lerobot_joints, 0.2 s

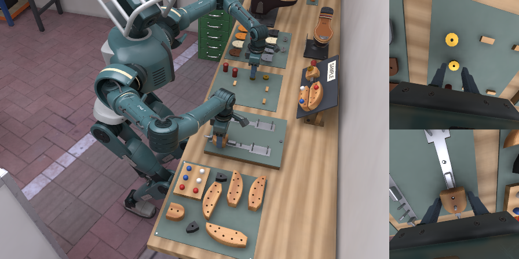R joints 104 38 -108 113 -83 77 -110, 406 -131 39, 0 0 -100, 5 -100 0, 63. L joints 98 64 -101 108 92 -85 47, 433 307 42, 0 0 -100, 5 -100 0, 37. Torso joints 262. Base. Camera 605 -991 1058, -23 63 -74, 94 33 -1
{"right_j1.pos": 104.5, "right_j2.pos": 37.9, "right_j3.pos": -108.2, "right_j4.pos": 113.2, "right_j5.pos": -83.0, "right_j6.pos": 77.2, "right_j7.pos": -110.2, "right_grip.pos": 57, "left_j1.pos": 98.2, "left_j2.pos": 64.1, "left_j3.pos": -100.8, "left_j4.pos": 108.2, "left_j5.pos": 92.2, "left_j6.pos": -85.4, "left_j7.pos": 46.7, "left_grip.pos": 33, "t1.pos": 262.4, "forward.pos": 0.0, "left.pos": 0.0, "turn_left.pos": 0.0}

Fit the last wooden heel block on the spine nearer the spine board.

{"right_j1.pos": 105.3, "right_j2.pos": 38.0, "right_j3.pos": -107.5, "right_j4.pos": 113.2, "right_j5.pos": -82.0, "right_j6.pos": 78.1, "right_j7.pos": -110.4, "right_grip.pos": 57, "left_j1.pos": 98.2, "left_j2.pos": 64.1, "left_j3.pos": -100.8, "left_j4.pos": 108.3, "left_j5.pos": 92.2, "left_j6.pos": -85.4, "left_j7.pos": 46.7, "left_grip.pos": 33, "t1.pos": 262.5, "forward.pos": -0.2, "left.pos": -0.3, "turn_left.pos": 0.0}
